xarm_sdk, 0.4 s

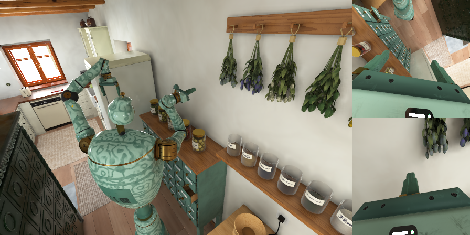R 389 -344 1849, 69 -72 13, -72 -70 -6, 0. L 354 242 1828, 0 0 -100, 0 100 0, 110. Camera -655 -487 2260, 84 22 -50, 21 -97 -8
right.set_servo_cartesian([388.6, -343.8, 1848.7, -23.1, -81.9, 157.1])
right.set_gripper_position(0)
left.set_servo_cartesian([353.6, 241.9, 1827.6, 180.0, -0.1, -180.0])
left.set_gripper_position(850)

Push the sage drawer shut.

right.set_servo_cartesian([396.1, -286.4, 1761.8, -18.5, -83.9, 155.6])
left.set_servo_cartesian([353.6, 241.6, 1827.5, 180.0, 0.0, -180.0])
